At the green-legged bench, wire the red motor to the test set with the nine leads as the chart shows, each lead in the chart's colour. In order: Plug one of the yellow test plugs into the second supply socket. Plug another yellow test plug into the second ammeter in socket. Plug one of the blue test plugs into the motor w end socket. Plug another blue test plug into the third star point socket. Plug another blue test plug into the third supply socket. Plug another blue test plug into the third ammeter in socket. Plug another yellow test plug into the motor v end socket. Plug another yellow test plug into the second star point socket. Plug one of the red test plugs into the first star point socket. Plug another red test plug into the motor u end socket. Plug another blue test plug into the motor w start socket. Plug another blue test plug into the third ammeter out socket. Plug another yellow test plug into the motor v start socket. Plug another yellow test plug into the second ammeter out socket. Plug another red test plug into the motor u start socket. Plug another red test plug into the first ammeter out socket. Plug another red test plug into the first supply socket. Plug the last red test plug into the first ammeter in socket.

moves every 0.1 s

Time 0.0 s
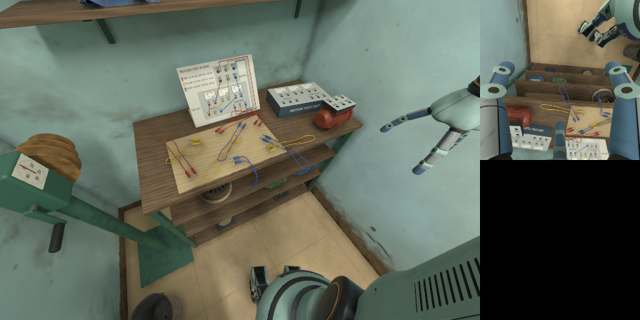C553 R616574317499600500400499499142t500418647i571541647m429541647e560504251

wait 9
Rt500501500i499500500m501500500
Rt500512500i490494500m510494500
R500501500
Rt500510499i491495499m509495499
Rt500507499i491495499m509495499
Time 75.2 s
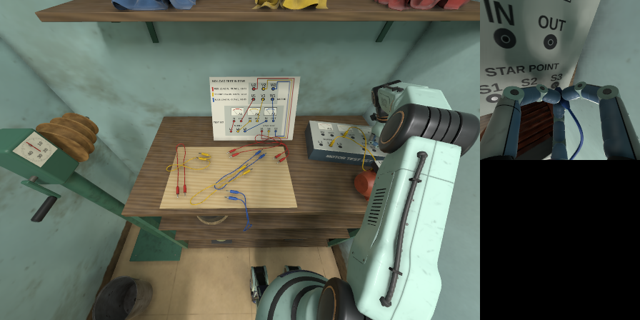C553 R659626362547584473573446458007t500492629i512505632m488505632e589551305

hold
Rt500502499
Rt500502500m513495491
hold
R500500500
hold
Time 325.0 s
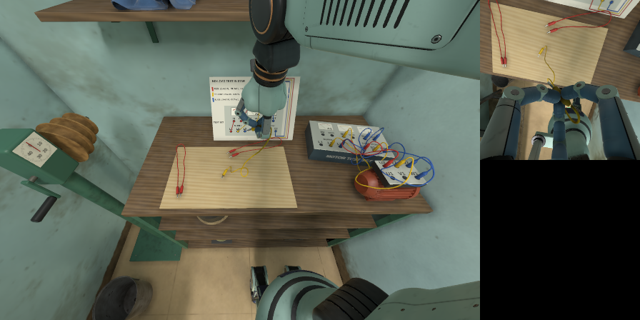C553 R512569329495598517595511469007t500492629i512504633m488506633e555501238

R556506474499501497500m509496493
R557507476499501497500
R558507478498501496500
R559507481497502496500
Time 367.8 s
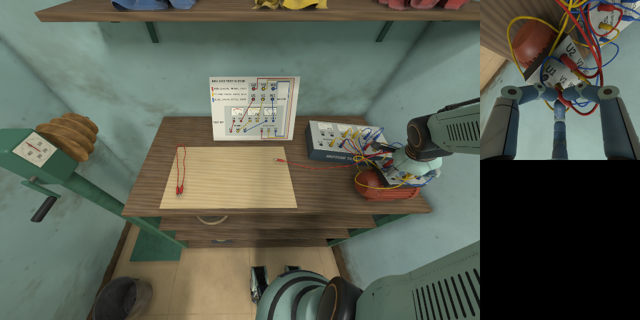C553 R633604318552584517580446527010t500488631i512506632m488506632e558503249

R500501499t500504498i492496495m508496495
hold
hold
Rt500503499i491496495
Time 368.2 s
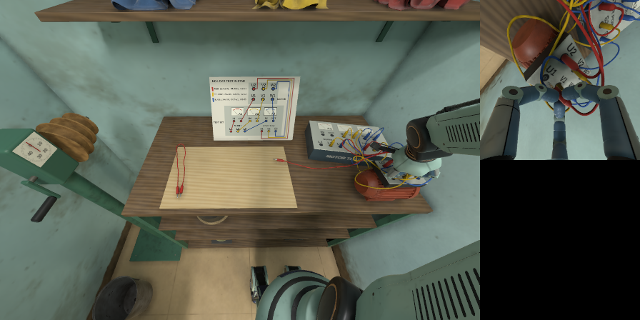C553 R633604318552584517579445527008t500490630i512505632m488506632e558503249

Ri491496494m509496494
hold
Ri491496494
R500501501
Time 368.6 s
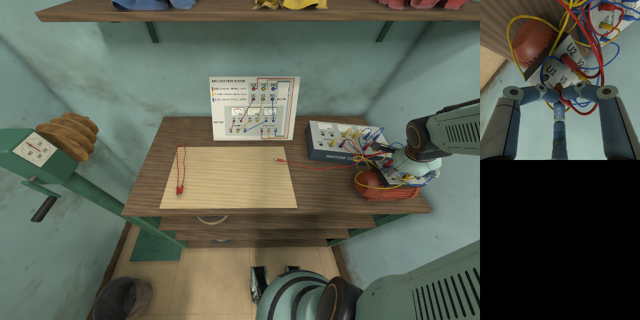C553 R633604318552584517579445527008t500491630i512505633m488506633e558503249

R499503501
R499505501
R499505500
R500505500
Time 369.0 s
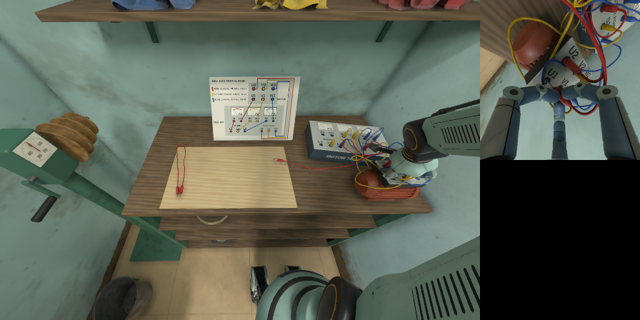C553 R633606318552584517579446527008t500491630i512505633m488506633e558503250

R500506500
R500504500
R500502500
hold
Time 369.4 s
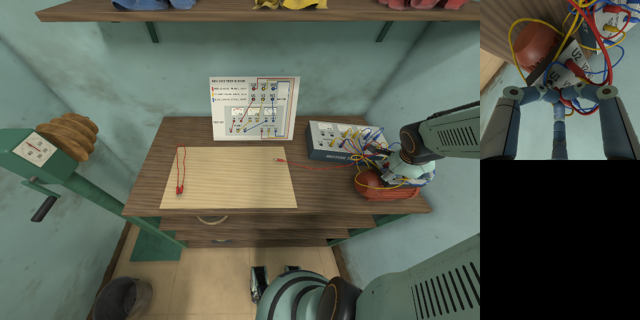C553 R633608318552584517579445527008t500491629i512505633m488506633e559503251

hold
hold
R499500500t500505498i487494491m513494491
R497499499i486494490m513493490
R496499498t500505498m514493490
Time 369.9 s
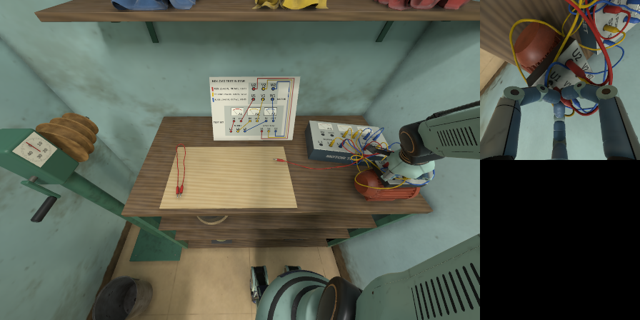C553 R632608318552584517579445527006t500492629i512505633m488505633e558503250

R495500497
R495500497
R496503498t500504499i485493489m515493489
R498505500
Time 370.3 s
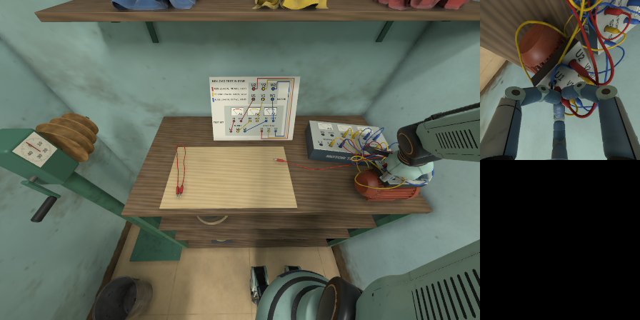C553 R630607317552584517579445527006t500493629i512505633m488505633e557503249

R499506500t500504498
R500508500
R500508500t500504498
hold
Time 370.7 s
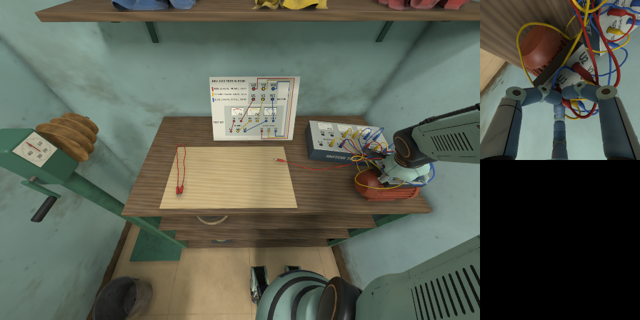C553 R630609317552584517579445527005t500494628i512505634m488506633e558503250

R500504500
hold
hold
R500500500500500500500
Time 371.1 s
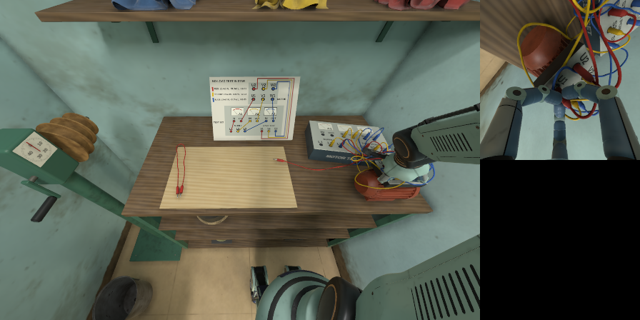C553 R630610317552584517579445527005t500495628i512505634m488506633e558503250

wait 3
Rt500503499
R500502500t500498501i491496493m509496493
Rt500491503i499501497m501501497
Rt500487505i504504499m496504499
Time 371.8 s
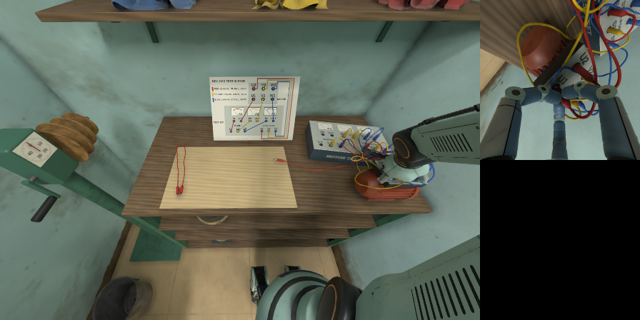C553 R630610317552583517579445527006t500493628i512505634m488505633e558503250

R500502500t500488504i505505500m495504500
Rt500492502i505505500m495504500
Rt500495501i502503500m497502500
Rm499500500
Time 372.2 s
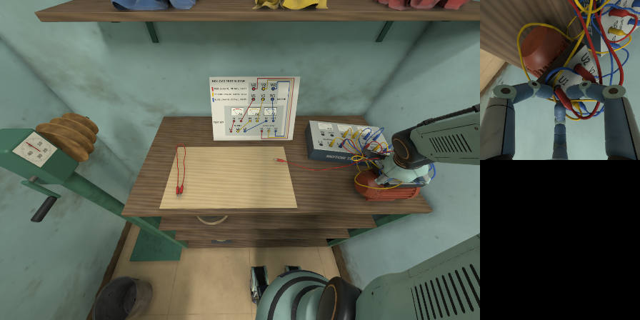C553 R630610317552584517579445527023t500480633i516509632m484510632e558503250

R501499500500501502500
R502497500499503505500
R503496501497505509500t500500501m501500500
R504496501496507514500t500501500
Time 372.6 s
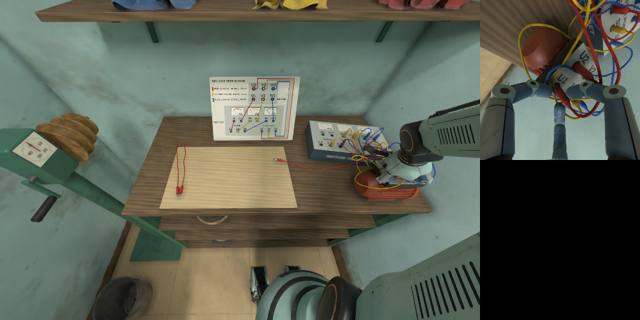C553 R630609317546588513584452524024t500478633i516510632m483509632e559504252

R504497501496508518500t500502500i501500501
R505498502496509519500t500502499
R504498502496508517500
R502499502498504510500i500501500
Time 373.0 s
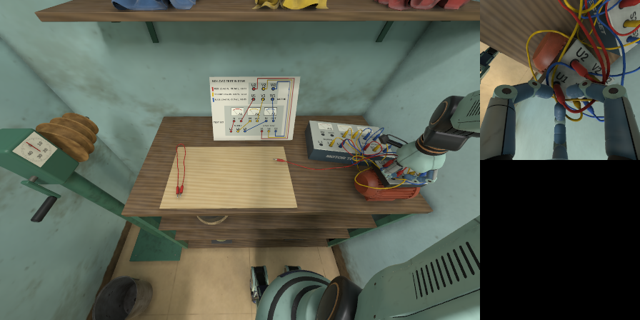C553 R631608317526597505595474516023t500480633i517509633m484510632e566506257

Rt500501500
hold
hold
R501501500t500501500i499500500
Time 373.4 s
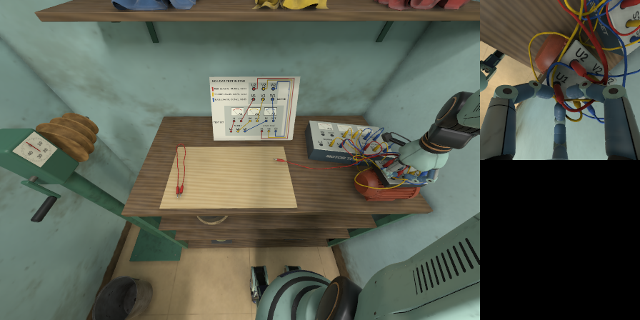C553 R631608317520598504597479515022t500481633i516509632m484509632e566506258

Rt500505500i496498500m504498500
hold
Rt500505500i496498500m504498500
Rt500504500i496498500m504498500
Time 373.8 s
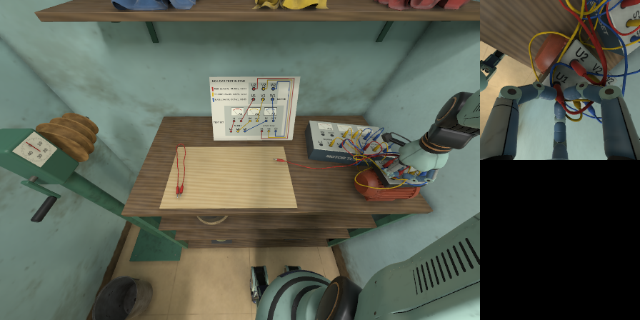C553 R631608317520598503597479515012t500487633i512507633m487507632e566506258

Rt500504500i496498500m504498500
Rt500499500i500499500m504497500
Rt500501499i498499499m501499499
Rt500507495i491494493m509495493
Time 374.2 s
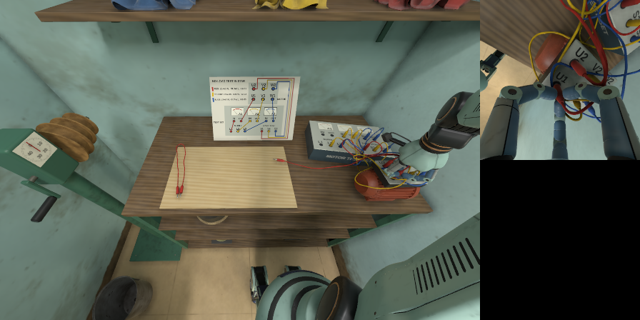C553 R631608317520598503597479515010t500487633i512506633m490506633e566506258

Rt500513492i484491488m514492488
Rt500512493i486492489
R501501500t500513491i485491487m514492488
R503504501500501500500t500514490i483490486m516491486
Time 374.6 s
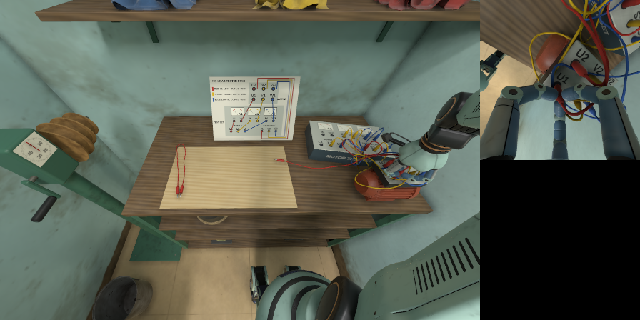C553 R631608317520598503597480514007t500488632i510506632m490506632e567506258

R503506501t500515489i482489484m518490485
R503508500
R503510500
R503511501
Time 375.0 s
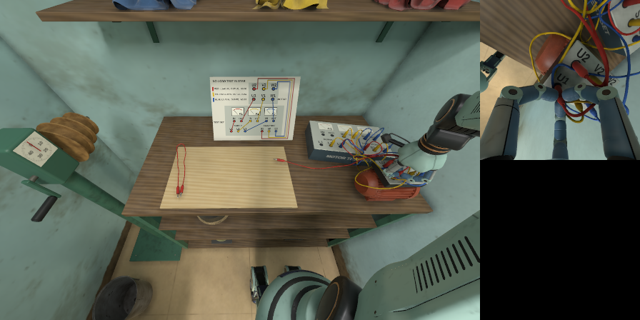C553 R631609317520598503597480514007t500488631i510506632m491506631e568506259

R503512501499500500500
R503512501
R503513501
R504515501
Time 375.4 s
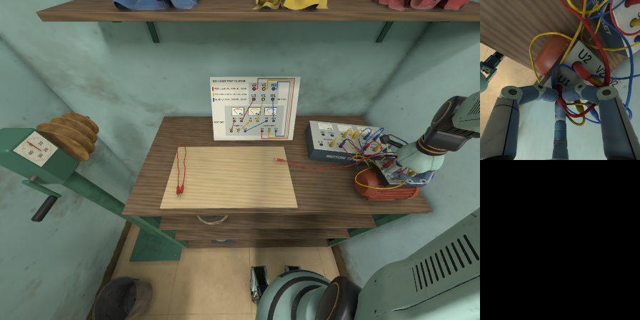C553 R631610318520598503597480514008t500489630i510507631m491507631e568507260

R502501501
R503500501
hold
hold
